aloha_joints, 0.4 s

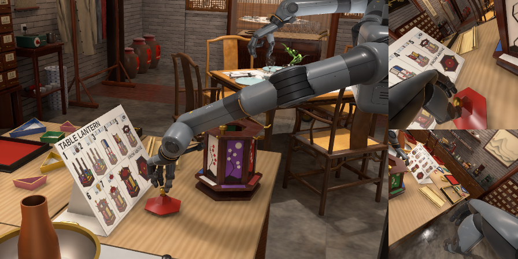R joints 77 124 -77 122 114 -47 -7, 482 -432 400, 0 0 -100, 94 34 0, 41, tips 17 18 123, 26 75 125, 6 75 125, -13 40 66. L joints 66 53 -90 62 120 -28 -37, 685 280 81, -1 0 -100, -76 65 0, 30, tips 17 -25 123, 26 -71 124, 6 -72 124, -13 -40 66. Torso joints 785. Base. Camera 287 1460 712, 23 -91 -33, -97 -26 3
[1.144, 0.919, -1.571, 1.090, 2.098, -0.483, -0.645, 0.31, 0.017, -0.025, 0.123, 0.026, -0.071, 0.124, 0.006, -0.072, 0.124, -0.013, -0.040, 0.066, 1.339, 2.158, -1.337, 2.134, 1.990, -0.825, -0.117, 0.42, 0.017, 0.018, 0.123, 0.026, 0.075, 0.125, 0.006, 0.075, 0.125, -0.013, 0.040, 0.066, 0.785, 0.000, 0.000, 0.000]

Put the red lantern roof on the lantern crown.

[1.115, 0.889, -1.547, 1.047, 2.097, -0.483, -0.673, 0.38, 0.017, -0.020, 0.124, 0.026, -0.072, 0.124, 0.006, -0.071, 0.124, -0.013, -0.040, 0.066, 1.339, 2.157, -1.337, 2.134, 1.989, -0.825, -0.117, 0.43, 0.017, 0.018, 0.123, 0.026, 0.075, 0.125, 0.006, 0.075, 0.125, -0.013, 0.040, 0.066, 0.785, 0.000, 0.000, 0.000]
